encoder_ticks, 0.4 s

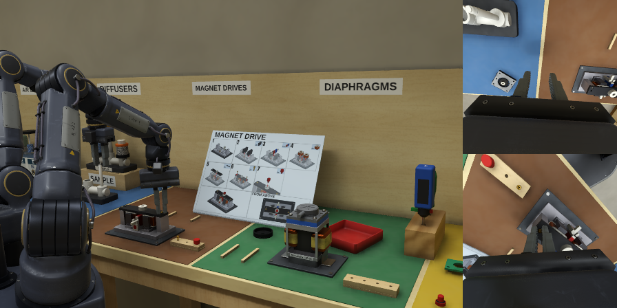R joints -69 58 -52 90 29 61 128, 432 50 86, 0 1 -100, -90 44 1, 8. L joints 15 9 -4 94 -19 71 7, 402 400 182, 0 0 -100, 35 -94 0, 35. Torso joints 510. Base. Camera -184 -1081 499, 60 77 -20, 78 -62 -4
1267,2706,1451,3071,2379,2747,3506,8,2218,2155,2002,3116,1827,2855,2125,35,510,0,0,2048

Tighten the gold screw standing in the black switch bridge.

1257,2719,1430,3068,2401,2757,3592,0,2218,2155,2002,3115,1827,2856,2125,35,510,0,0,2048
